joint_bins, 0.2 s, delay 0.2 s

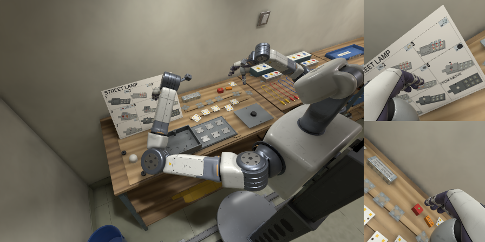R joints 78 50 -53 113 -119 98 -128, 551 -223 243, 0 0 -100, 100 0 0, 96, tips 15 -12 123, 21 106 124, 4 106 125, -13 107 122, -28 104 102. L joints 70 43 -41 103 54 -100 39, 600 245 248, 0 0 -100, -100 0 0, 96, tips 15 12 123, 21 -106 124, 4 -106 125, -13 -107 122, -28 -104 102. Torso joints 641. Base. Camera -52 545 854, 59 -36 -72, -55 -84 -4

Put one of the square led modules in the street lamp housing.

128 128 128 128 128 128 128 255 128 128 128 128 128 128 128 128 128 128 128 128 128 128 128 128 128 128 128 128 128 128 255 128 128 128 128 128 128 128 128 128 128 128 128 128 128 128 128 128 125 129
